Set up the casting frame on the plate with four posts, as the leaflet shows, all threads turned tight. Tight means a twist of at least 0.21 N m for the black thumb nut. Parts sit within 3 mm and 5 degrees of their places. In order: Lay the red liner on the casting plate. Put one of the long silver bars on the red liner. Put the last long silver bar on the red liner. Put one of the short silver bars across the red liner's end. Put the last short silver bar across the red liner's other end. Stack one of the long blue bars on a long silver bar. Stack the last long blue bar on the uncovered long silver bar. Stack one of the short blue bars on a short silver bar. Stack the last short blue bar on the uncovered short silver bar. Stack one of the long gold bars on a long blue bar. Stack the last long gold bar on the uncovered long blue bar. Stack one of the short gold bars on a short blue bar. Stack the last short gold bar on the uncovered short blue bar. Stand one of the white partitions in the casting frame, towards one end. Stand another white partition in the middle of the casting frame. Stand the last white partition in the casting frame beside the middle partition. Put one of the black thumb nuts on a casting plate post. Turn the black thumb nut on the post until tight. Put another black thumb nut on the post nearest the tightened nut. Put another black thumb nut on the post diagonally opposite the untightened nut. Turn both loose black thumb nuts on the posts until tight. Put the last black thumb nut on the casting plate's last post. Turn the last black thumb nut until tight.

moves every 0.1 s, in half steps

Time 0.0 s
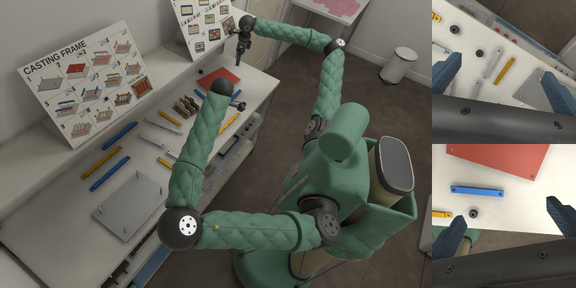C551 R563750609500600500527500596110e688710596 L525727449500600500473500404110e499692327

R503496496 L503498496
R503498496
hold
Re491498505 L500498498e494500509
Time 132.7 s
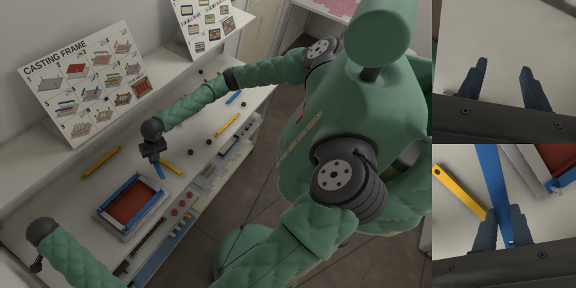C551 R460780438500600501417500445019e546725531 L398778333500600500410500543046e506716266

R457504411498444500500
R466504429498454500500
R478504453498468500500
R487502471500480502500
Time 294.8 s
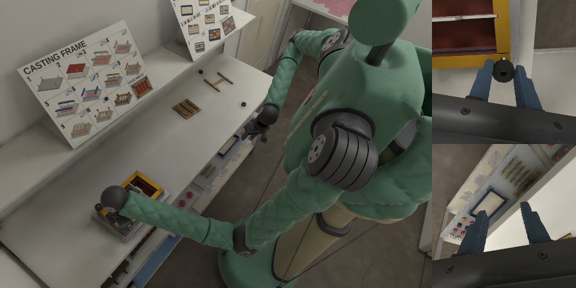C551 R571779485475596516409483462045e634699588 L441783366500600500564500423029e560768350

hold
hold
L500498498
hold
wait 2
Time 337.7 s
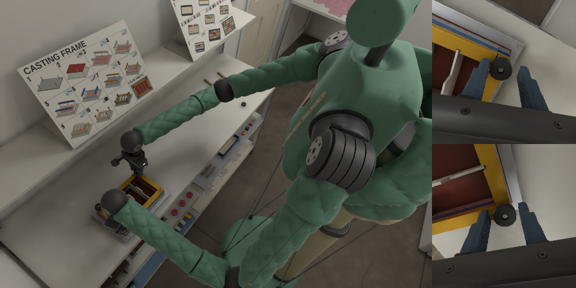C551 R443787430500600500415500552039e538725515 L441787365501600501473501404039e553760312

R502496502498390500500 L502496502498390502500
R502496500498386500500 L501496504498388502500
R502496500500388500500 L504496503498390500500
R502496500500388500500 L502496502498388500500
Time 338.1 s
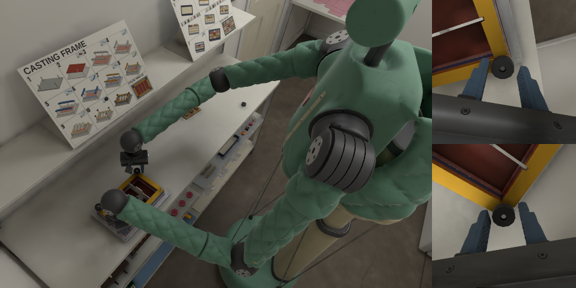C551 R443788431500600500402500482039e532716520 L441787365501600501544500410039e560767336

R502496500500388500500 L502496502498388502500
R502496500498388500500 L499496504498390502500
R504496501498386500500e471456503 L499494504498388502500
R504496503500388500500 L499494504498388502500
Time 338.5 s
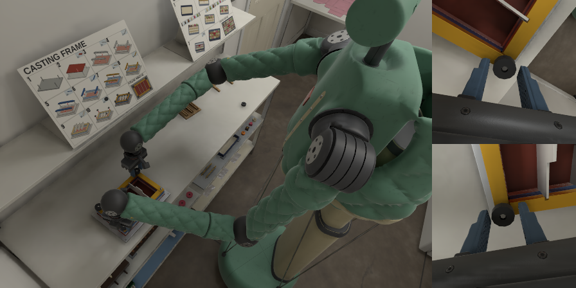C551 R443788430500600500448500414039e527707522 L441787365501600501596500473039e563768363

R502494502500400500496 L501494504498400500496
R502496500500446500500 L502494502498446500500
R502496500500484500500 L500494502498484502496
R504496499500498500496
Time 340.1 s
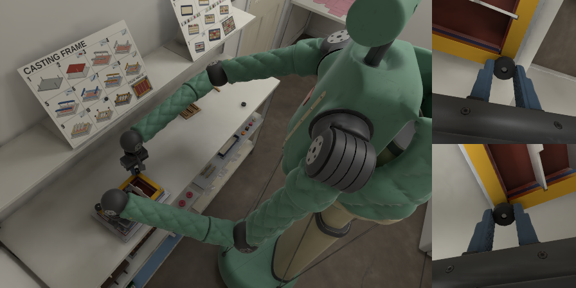C551 R443787431500600500423500436027e529710521 L441787365501600501582500443027e562768354

R502498500500616502500 L500496500500616502500
R502498500500612500500e519538475 L502496498498614502500
R502498500500612500500 L502496498498614502500
R502498500500612502500 L502496498500614502500
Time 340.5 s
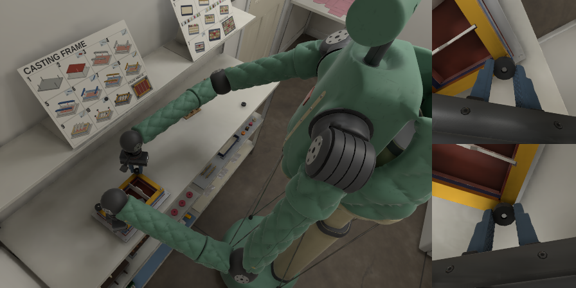C551 R443787431500600500400500504027e534719518 L441787366501600501523501403027e557764327

R502498500500614502500 L503496496500616502500
R502498500500612502500 L503496496498612502500
R502498500500612500500 L503496494498612502500
R502498500500612500500e521540459 L503498494498612502500
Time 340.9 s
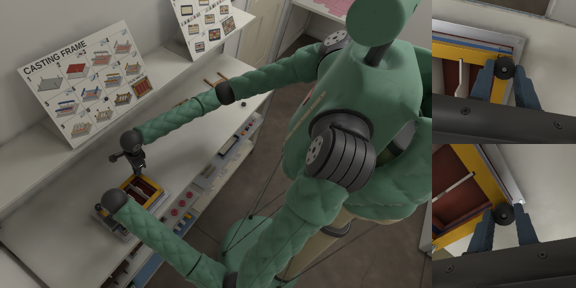C551 R443787431500600500446500584027e541729512 L441787366500600502434501425027e550755304

R502498500500612502500 L503498492498614502500
R502498500500612502500 L501498492498614502500
R502498498500612502500 L501498492496612501500e447440440
R502498498500612500500 L501498492496612501500e450442451
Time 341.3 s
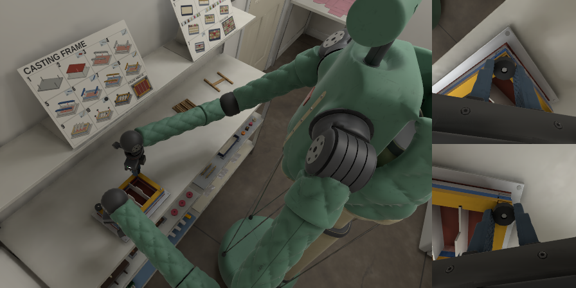C551 R443787431500600501529499596027e547739503 L441787366501600502400501500027e540743287

R502498498498612500500 L499498492498614502500e449442453
R502498498498610502500 L499498492498612502500e451444457
R502498498500612502500 L497498491497614504500e454444464
R502498498500614502500 L497498491497616504500e456446470
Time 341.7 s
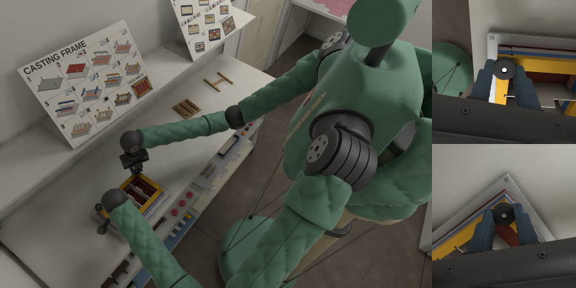C551 R443787431500600501590499543027e554747490 L442787366501600501433500575027e532731277

R502498498498612502500 L497498491497614504500e460450475
R502498498498612502500 L497498491497614504500e459452479
R501498496498612502500 L497498493499614504500e463454481
R501498496500612502500 L497498493500612502500
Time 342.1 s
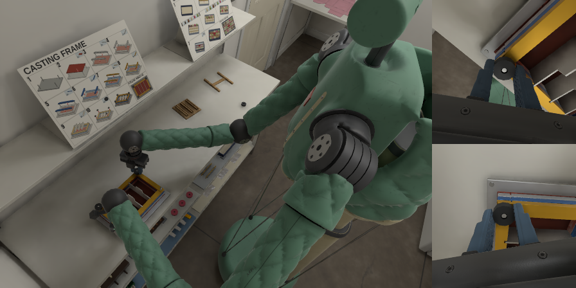C551 R443787431500600501596500471027e560753474 L442787366501600501502499600027e524720271

R501498496500598502500 L497498493498598502500
R500498498498558502500e504500454 L497496495498560502500
R500498498498518502500
hold
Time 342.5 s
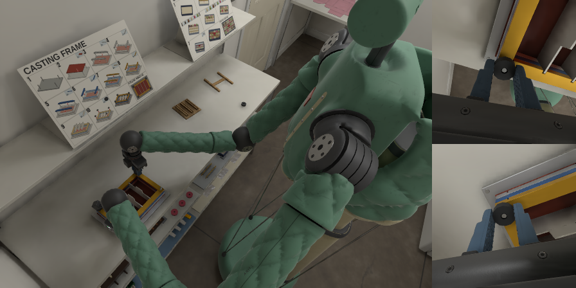C551 R443788431500600501572500431027e563755464 L442787366501600501546499589027e521715269

hold
R500498498498500502512 L497496495500500502512
hold
hold
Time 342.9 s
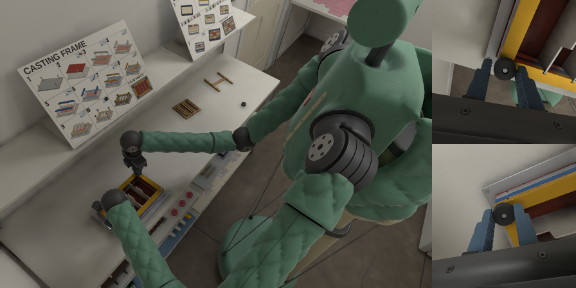C551 R443788431500600500572500431037e563755464 L441787365501600501546499589039e521715269

hold
R502498498500484500500 L502498502498488502500
R506496501500442500500 L504496503498446502500
R506496503500406500500e468482569 L506494503500406502500e521542522
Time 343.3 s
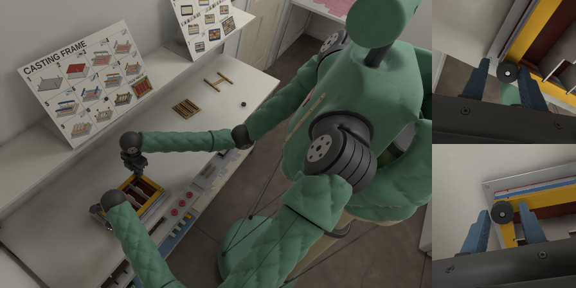C551 R443788430500600501589500454039e563755467 L441788365500600500521500598039e522716269

R503496505498390500500 L506496503500390500500
R501496504498386500500 L504498503500386500500
R500496502498386500500e457464572 L502498500498386500500e526552537
R500496500498388500500 L502498498498390500500
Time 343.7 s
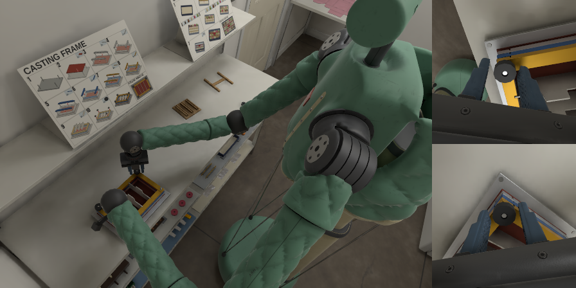C551 R443788431500600501593500536039e557750485 L441787365501600500440500580039e529726274

R502496500498388500500 L502498500500390500500
R504496501498388500500e457456560 L502496502500388500500e530558550
R502496502498386500500 L504496501498386500500
R502494502498386500500 L504498503498388500500
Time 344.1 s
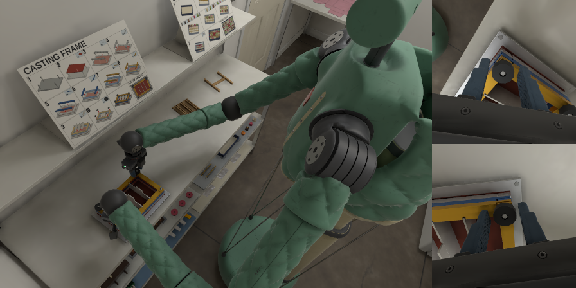C551 R443788430500600500536500593039e550742499 L441787365501600501400501509039e537738282

R502496500500386500500 L502498502498388502500e533560569
R502496500500386500500 L502498502498386500500
R502496502498388498500 L502496502498388500500
R502496502498386498500 L504498501498386500500
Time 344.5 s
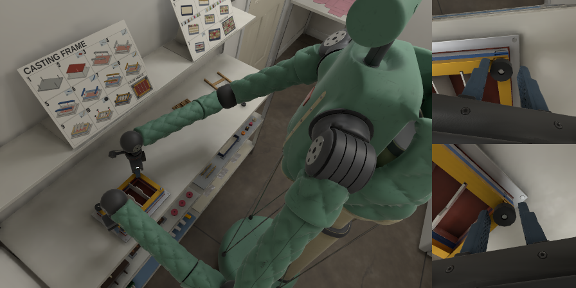C551 R443788431500600500453500588039e543733509 L441787365501600501428501431039e546750296

R502496500500390500500 L502498500498390500500e532554597
R504496501500388500500 L504498503498390500500
R504494501498390500500e462450520 L501496504498390502500
R502496502498386500500 L501496504498386502500
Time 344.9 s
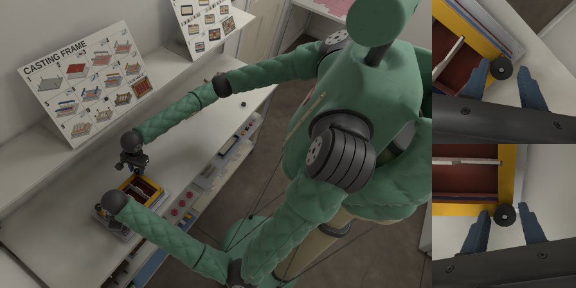C551 R443788431500600500403500523039e536723516 L441787365500600501504501400039e555761317

R502496502500390500500 L502496502498390500500
R502496500500390500500 L502496502498390500500
R502496498500388500500 L502496502498388502500
R502496500500388498500 L502496502498390502500
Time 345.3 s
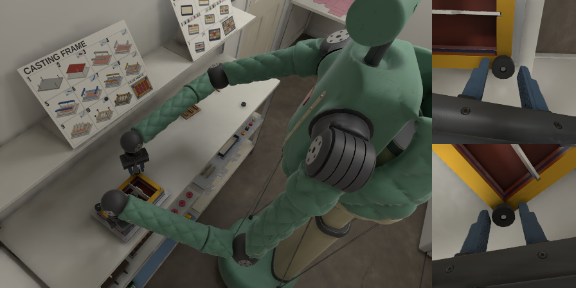C551 R443788430500600500418500442039e530713521 L441788365500600501578500437039e561767342

R502496502500388498500 L502494502498388500500
R502496502498390500500 L499494504498390500500
R504496501498388500500e473460501 L499494504498388502500e491488620
R502496500500402500496 L501494504498402502496
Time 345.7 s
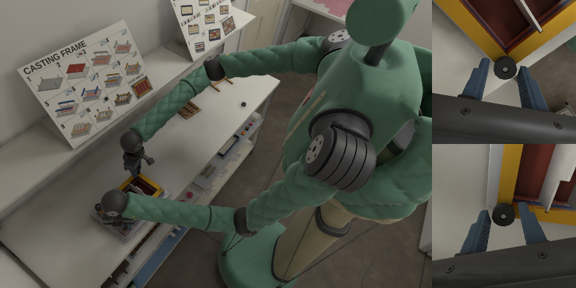C551 R443788431500600500487500401039e525704523 L441788365501600501599499515039e563767369

R502496500500444500500 L500494502498444502500
R504498501500482500496
L500494500498498500496
R502496498500502500496
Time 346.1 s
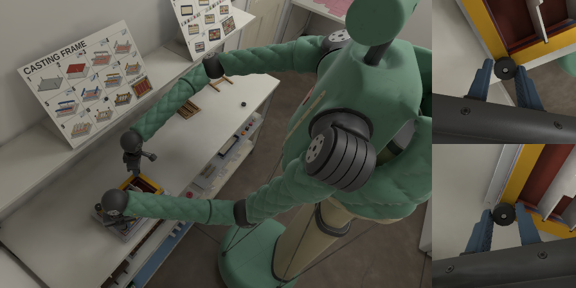C551 R443788431500600500503500400028e524702523 L441787365501600500595499530031e563766376

L500496500500502500496
R502496500500500500496
L498496500500500502496
hold
hold
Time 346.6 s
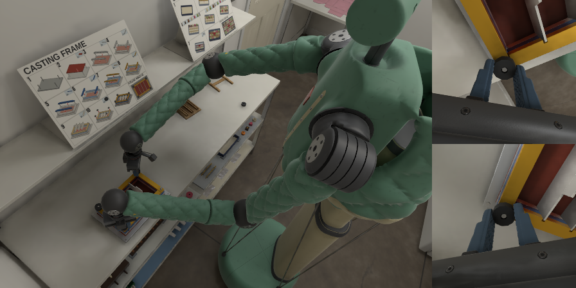C551 R443788431500600500503500400027e524702523 L442787365501600500595499530028e563766376

R502496500500514500500 L498496502500516502500
R502496500500556500500 L498496500500558502500
R502496498500594500500 L498496500500594502506e486510396
R502496498500610502500 L498496500502610502500
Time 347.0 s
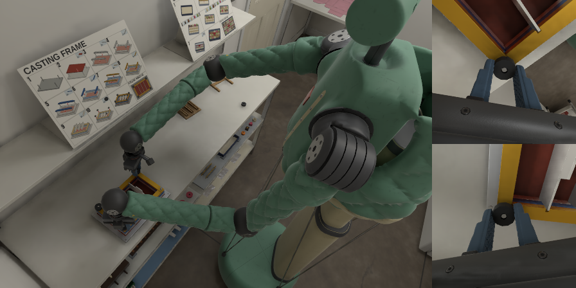C551 R443788431500600500466500406027e526706522 L441788365501600500600499493027e563768365

R502496498500614502500 L500496500502616502500
R502496498500612502500 L500496500500614502500
R502496498500614500500e518540477 L500496500500614502500e467484373
R502496498498612500500 L502496498500614502500
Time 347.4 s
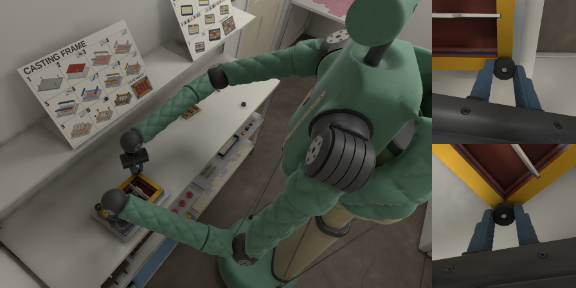C551 R443788431500600501407500464027e531714520 L441788365501600501561500421027e560767338

R502496498500612502500 L502496498500616502500
R502496498500612502500 L502496498498614502500
R502496498500614502500 L503496496498616502500
R502496498500614502500e520540465 L503496496498616502500
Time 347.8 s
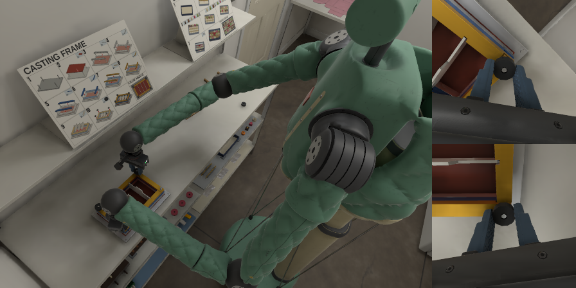C551 R443788431500600501411500546027e537724515 L441788366500600501480501402027e553760313

R500496498498612502500 L503498494498614502500
R500496498498614502500 L503498494498614502500
R500496498500614502500 L503498494498614500500
R500496498500614502500 L501498492498616500500e445440432
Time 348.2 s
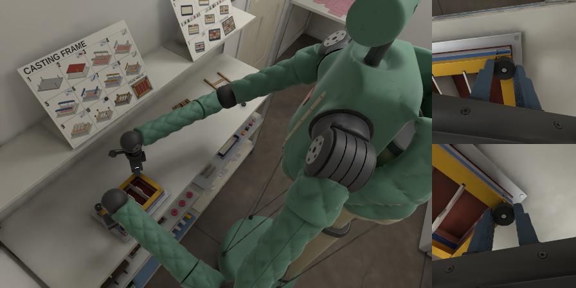C551 R443788431500600501476500597027e543734508 L441788366500600502413501450027e544748293

R500496498500610502500 L501498492498612502500e449442442
R500496498500610502500 L501498492498612502500e450442449
R500496498500612502500 L499498492498614502500e449442455
R500496498500612502500 L499498492497612504500e452442459
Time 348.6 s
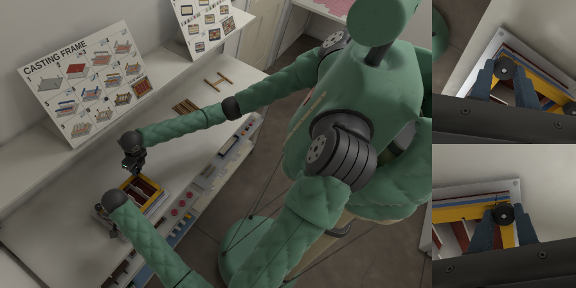C551 R443788431500600501547499588027e550743497 L442788366501600502402501521027e535736281

R500496498498612502500 L499498492497614504500e453444465
R500496498498612502500 L497498491497614504500e454446472
R500496498500614502500 L497498491498614502500e457450476
R500496498500614502500 L497498491497614504500e461454481
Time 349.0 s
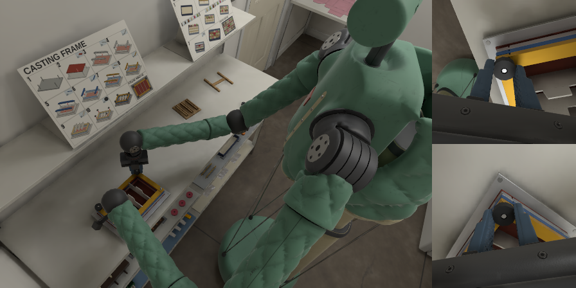C551 R443788431501600501599499512027e557750483 L442788366501600501460499592027e527725273

R500496498500612502500 L497498493497614504500
R502496498500610502500e518516418 L497498493500612502500
R502496498500598502500 L497498493500600502500
R502498498500558502500 L497496495498558502500
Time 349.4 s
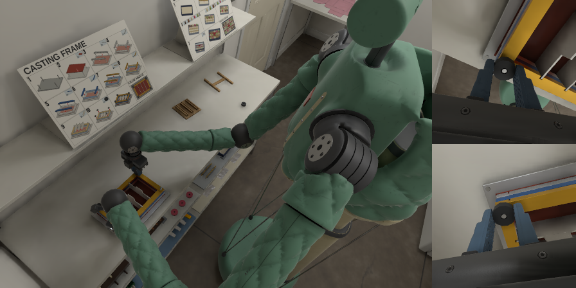C551 R443788431501600501578500437027e563755466 L442788366501600501539498592027e521715269

L497496495497518504500
hold
hold
R502498498498500502512 L497496495498500502512
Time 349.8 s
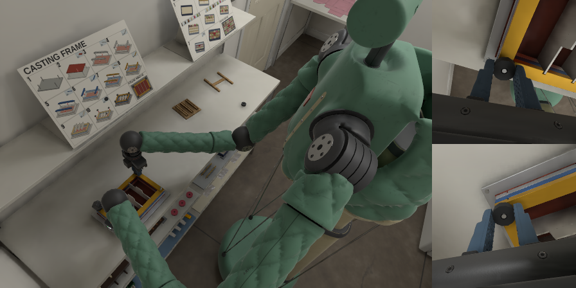C551 R443788431501600501572500431027e563755464 L442788366501600501546499589027e521715268

hold
hold
hold
R502496500500488500500 L504496503500486502500
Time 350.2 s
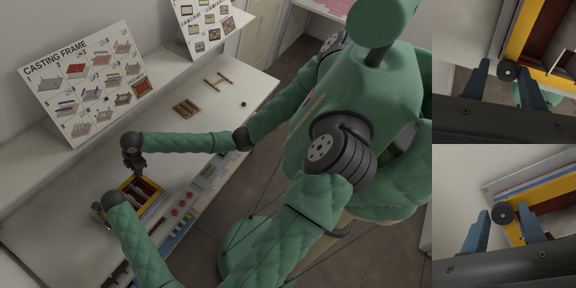C551 R443788430500600500572500431039e564755464 L441788365501600500546499589039e520714268

R504494503500458500500e478486533 L504496503500446502500
R503494505500430500500 L504496503500408500500
R501496504500418500500 L504496503500390500500e525548529
R502498502498418500500 L504498503498390500500
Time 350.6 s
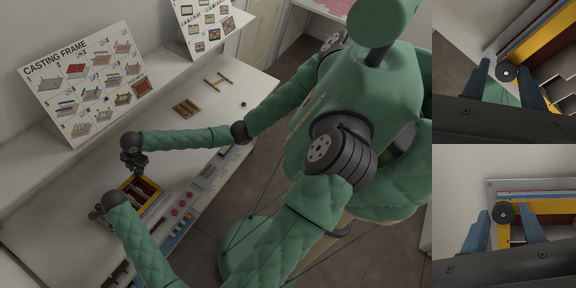C551 R443788430500600501592500462039e561753474 L441788365500600501499499600039e525720271

R502496502498418500500e466476557 L504498501498390500500
R504498501498416500500 L500496500498390502500
R502496500500416500500 L502498500500388500500
R502496500500416500500 L504498501500388500500e532558548
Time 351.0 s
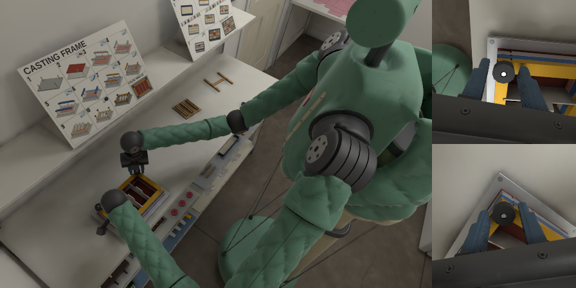C551 R443788430500600501595500531039e556749487 L441788365501600501419500558039e532731277

R502496502498418500500 L504498501498390500500
R502496502498418500500 L504496503498390500500
R504496503498416500500e465464541 L502496502498388502500e533558567
R502496502498418500500 L502498502498390502500
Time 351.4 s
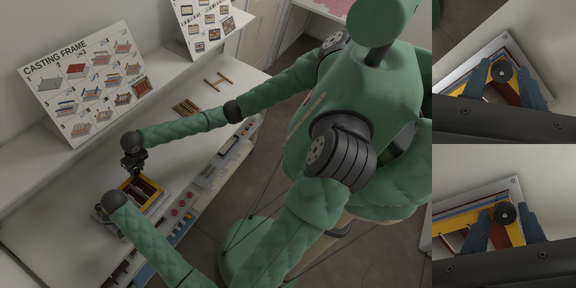C551 R443788430500600500558500581039e551743497 L441788365500600501402500478039e541743287

R502496502500420500500 L502498502498390500500
R502498500500418500500 L502498500500388500500
R502496500500416498500 L502496502500388500500e533556593
R504496501498416498500 L504496503498390500500
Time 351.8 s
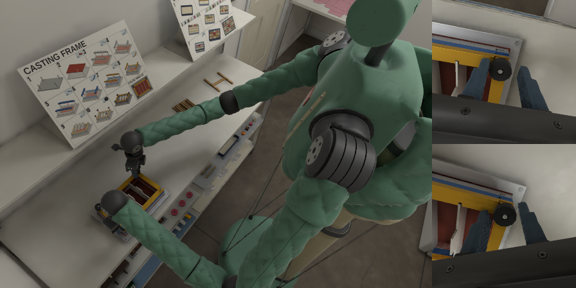C551 R443788430500600501501499600039e546737505 L441788365500600501450501414039e550755303

R502496502498416500500 L504496503498388500500
R502496502500418500500e468460523 L502496502498390500500
R502496500500416500500 L501498504498388500500
R502496502500416500500 L502496502498390502500
